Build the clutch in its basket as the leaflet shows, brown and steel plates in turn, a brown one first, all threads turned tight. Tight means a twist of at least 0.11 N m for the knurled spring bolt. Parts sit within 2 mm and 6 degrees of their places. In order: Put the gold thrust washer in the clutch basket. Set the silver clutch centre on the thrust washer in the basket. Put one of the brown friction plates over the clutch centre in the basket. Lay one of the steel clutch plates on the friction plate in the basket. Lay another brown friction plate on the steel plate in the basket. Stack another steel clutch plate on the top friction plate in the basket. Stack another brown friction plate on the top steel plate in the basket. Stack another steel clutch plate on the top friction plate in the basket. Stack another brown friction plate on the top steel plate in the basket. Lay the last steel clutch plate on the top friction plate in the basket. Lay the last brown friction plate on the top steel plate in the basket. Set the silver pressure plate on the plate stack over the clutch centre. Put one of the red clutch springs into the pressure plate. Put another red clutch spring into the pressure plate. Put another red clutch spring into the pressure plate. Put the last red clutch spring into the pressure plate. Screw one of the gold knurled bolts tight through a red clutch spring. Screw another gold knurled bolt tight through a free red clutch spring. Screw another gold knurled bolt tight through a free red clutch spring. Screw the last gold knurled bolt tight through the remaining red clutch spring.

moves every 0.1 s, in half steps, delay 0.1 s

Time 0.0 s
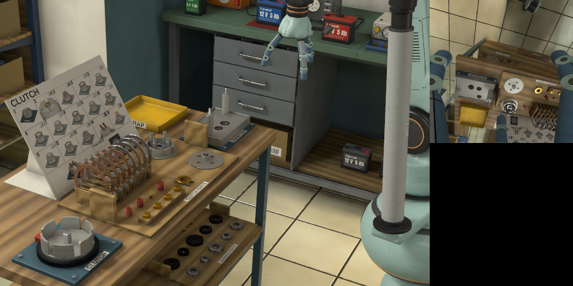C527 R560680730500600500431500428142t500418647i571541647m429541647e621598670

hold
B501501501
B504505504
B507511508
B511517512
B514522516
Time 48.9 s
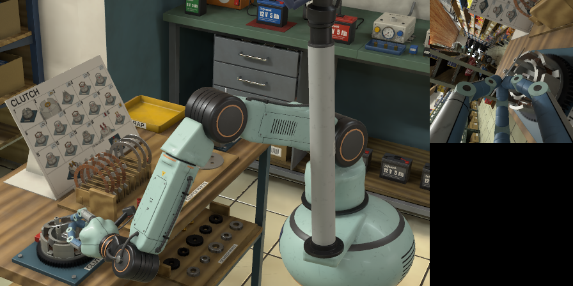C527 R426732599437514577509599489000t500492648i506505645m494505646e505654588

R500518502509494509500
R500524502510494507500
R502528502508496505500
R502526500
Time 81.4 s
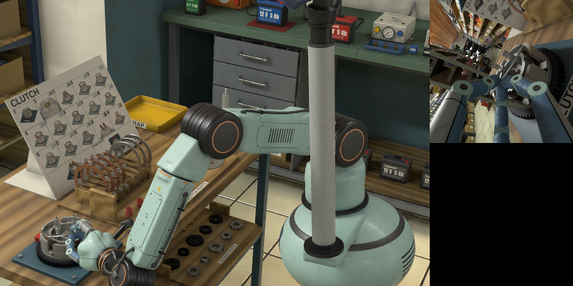C527 R426739598439513579510599492004t500488646i507505645m492505646e503662586

Rt500496500i507503501m495503501
Ri506503502
Rt500499500
Rt500501500
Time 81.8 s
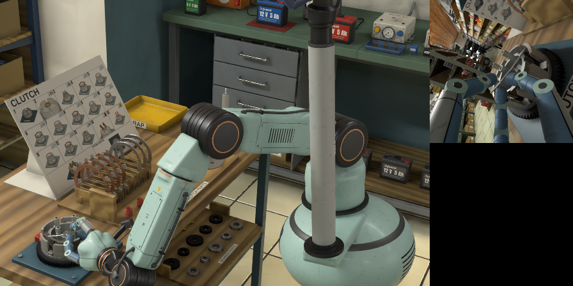C527 R426739598439513579510599492014t500484646i514507647m488507646e503662586

Rt500501500m498501501
Ri501502500
Rm498502501
Ri500502500
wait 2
R507500492t500498500i501503500m498503500
R515500483
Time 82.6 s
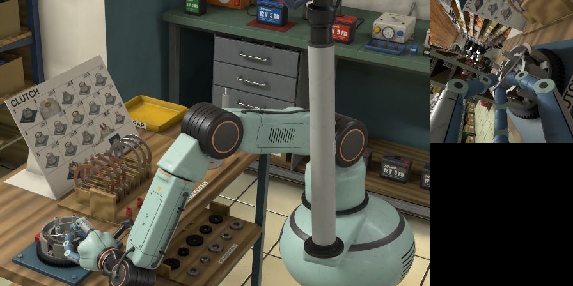C527 R426739598439513579510599492015t500485646i514508646m486507647e503662586

R518498477t500499500i501502501
R517498479i500499500m500499500
Ri499498500
R502500496
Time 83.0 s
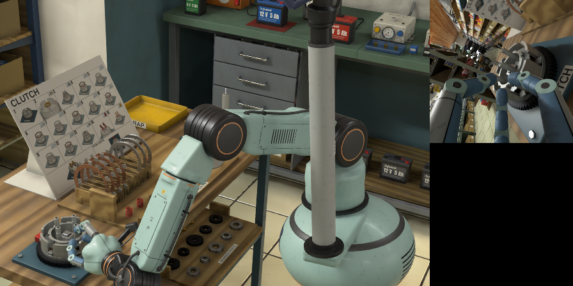C527 R430739594439513578510599492019t500484646i515510647m485509647e505662583

hold
hold
hold
R501490508494506500500
R501480520486510499500
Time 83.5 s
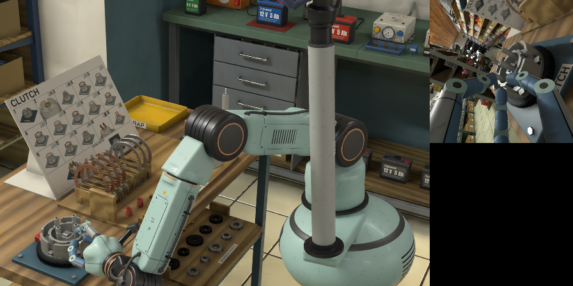C527 R430739594440513579510599491017t500484646i514508647m485508647e505661583

R500470534478514499500
R501462544472516498500
R500460554470518498500
R502462562470520498500
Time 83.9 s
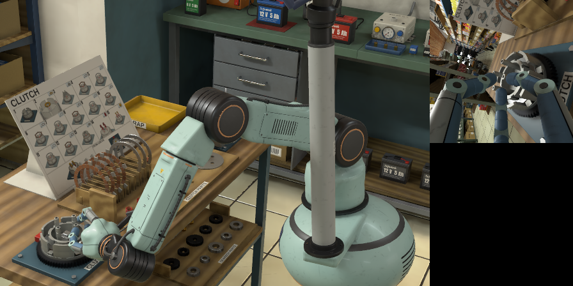C527 R430732602449528581509596473017t500484646i514508647m485508647e506648592

R503464574468520498500
R502466584468520498500
R502468592470520496500
R504470594470518496500
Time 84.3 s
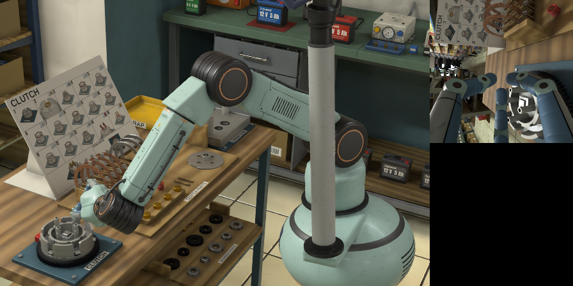C527 R431725619461547579505587451017t500484646i514508647m485508647e508633606

R503472596470518498500
R503474598470520498500
R504478594470520498500
R504480592468520498500
